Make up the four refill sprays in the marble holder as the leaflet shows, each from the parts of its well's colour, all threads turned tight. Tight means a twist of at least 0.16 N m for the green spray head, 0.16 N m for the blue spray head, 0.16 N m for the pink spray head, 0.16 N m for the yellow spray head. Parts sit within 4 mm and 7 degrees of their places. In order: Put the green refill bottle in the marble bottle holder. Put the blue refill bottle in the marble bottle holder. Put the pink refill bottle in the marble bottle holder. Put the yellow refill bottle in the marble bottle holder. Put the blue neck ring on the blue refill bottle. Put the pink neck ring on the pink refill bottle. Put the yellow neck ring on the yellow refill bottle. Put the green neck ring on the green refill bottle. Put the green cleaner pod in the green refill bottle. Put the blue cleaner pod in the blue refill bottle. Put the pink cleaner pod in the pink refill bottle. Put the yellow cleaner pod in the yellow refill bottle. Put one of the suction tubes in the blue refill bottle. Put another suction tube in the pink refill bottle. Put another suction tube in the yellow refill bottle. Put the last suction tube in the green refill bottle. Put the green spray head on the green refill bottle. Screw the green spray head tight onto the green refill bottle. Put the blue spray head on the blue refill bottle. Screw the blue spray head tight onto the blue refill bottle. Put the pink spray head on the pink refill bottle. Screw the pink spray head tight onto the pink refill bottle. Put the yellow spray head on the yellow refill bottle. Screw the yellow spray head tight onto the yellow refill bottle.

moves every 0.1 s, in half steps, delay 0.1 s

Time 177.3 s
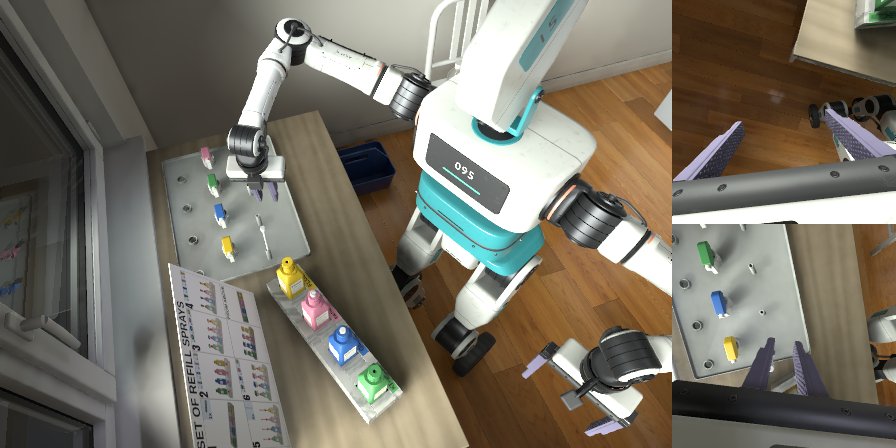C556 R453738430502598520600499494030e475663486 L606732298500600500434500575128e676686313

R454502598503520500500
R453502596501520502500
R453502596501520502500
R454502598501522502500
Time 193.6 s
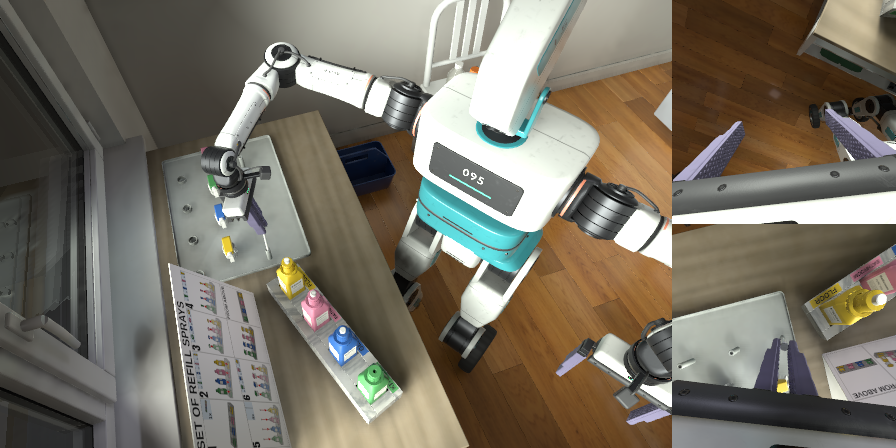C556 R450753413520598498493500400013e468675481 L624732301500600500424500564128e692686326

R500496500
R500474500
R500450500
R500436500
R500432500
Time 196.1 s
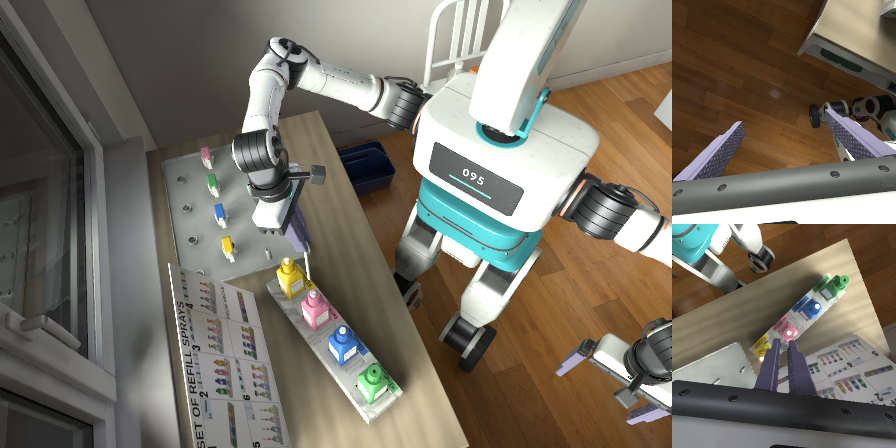C556 R486698364520598496474501404013e475646441 L624732301500600500424500564128e692686326

R565492412497510500500
R565492412499510498500
R565492412499510498500
R565492412498510501500
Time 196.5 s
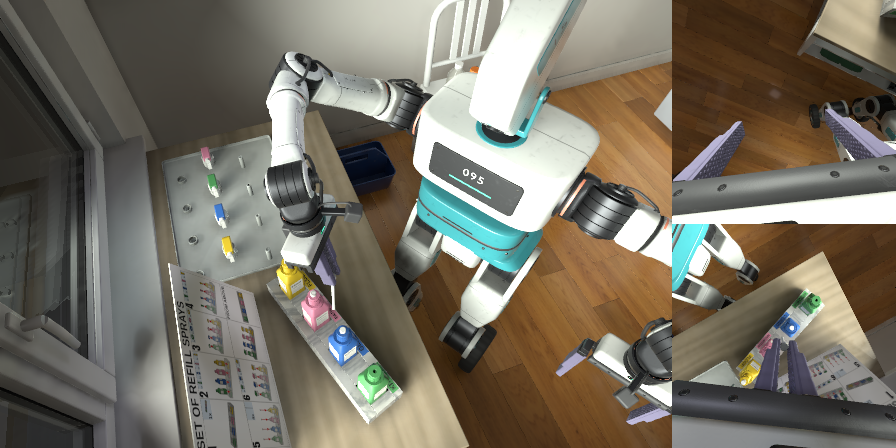C556 R500696344520598494466501406013e483642423 L624732301500600500424500564128e692686326

R565492412498510501500
R564494414497510500500
R557512422497510500500
R546530436498508501500
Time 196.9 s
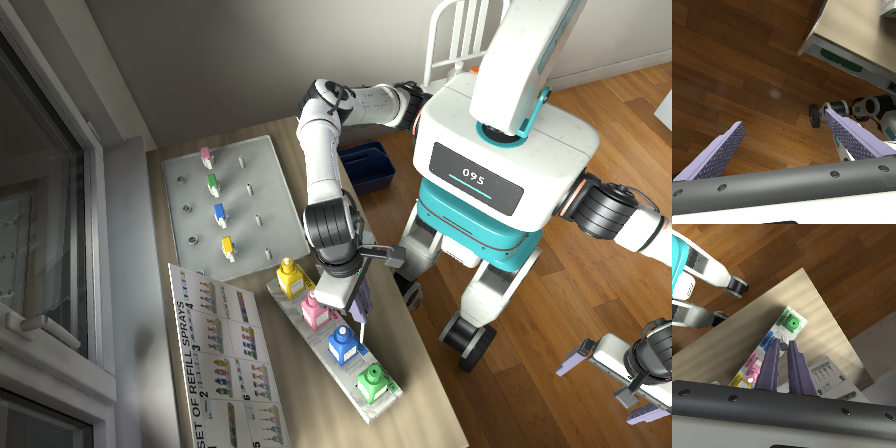C556 R516694323520598492458501409013e501645400 L624732301500600500424500564128e692686326

R525542464
R507540486499502498500
R499524498
hold
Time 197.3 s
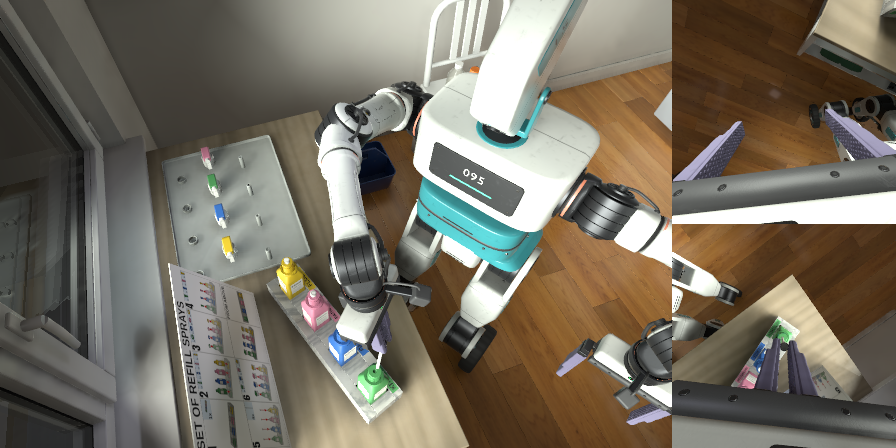C556 R521702316520598491455501411013e503649396 L624732301500600500424500564128e692686326

hold
hold
R498500501
hold
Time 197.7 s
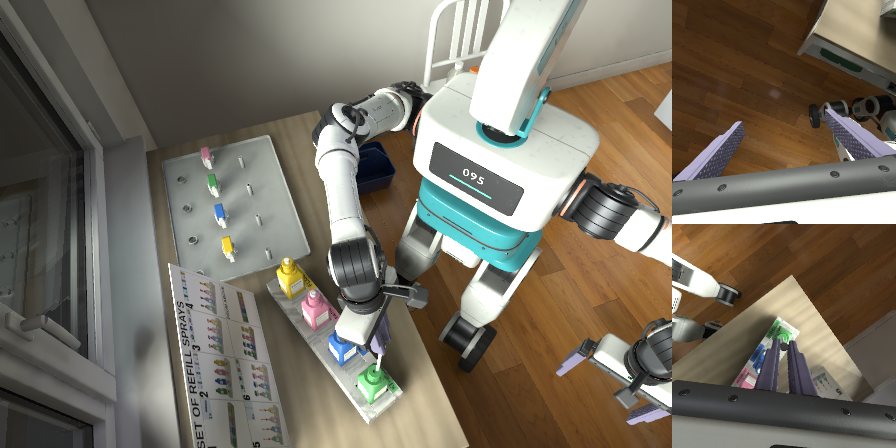C556 R521703316520598491455501411013e503649396 L624732301500600500424500564128e692686326

R497506503
R493518504498500501500
R493522504
R496516501
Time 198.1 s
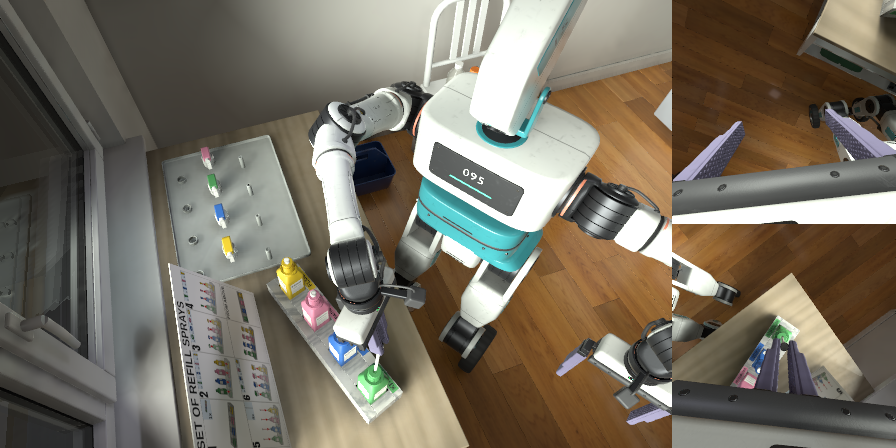C556 R520705317519598490455500411013e501649397 L624732301500600500424500564128e692686326

R497512500
R500516500
R500514500
R500506500
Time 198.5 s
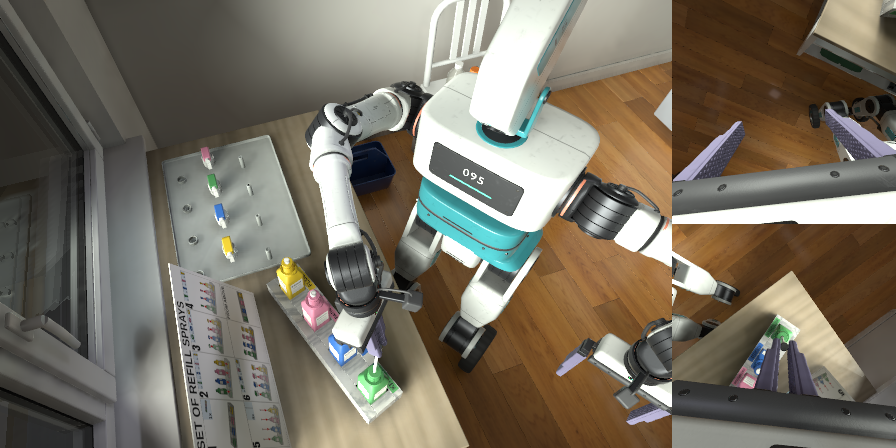C556 R519709317519598490455500410013e500650398 L624732301500600500424500564128e692686326

hold
hold
R500526500
R500552500
R500570500
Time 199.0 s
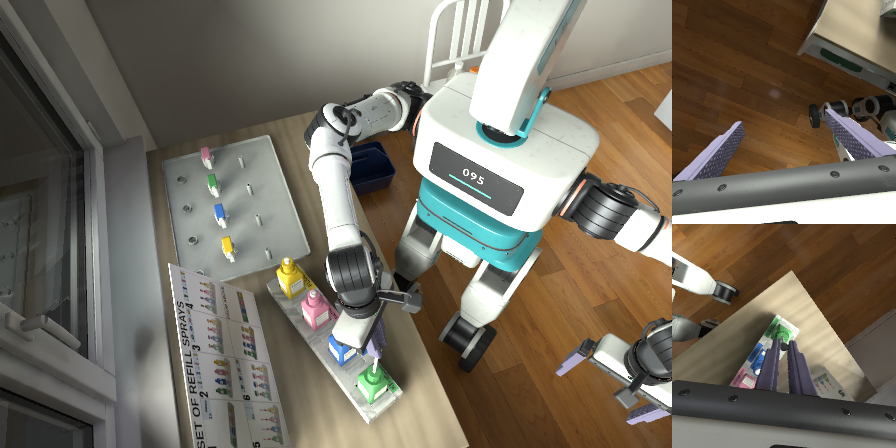C556 R519711317519598490455500411013e499651398 L624732301500600500424500564128e692686326

R500578500
R500584500e486526499
R500582500
R500578500
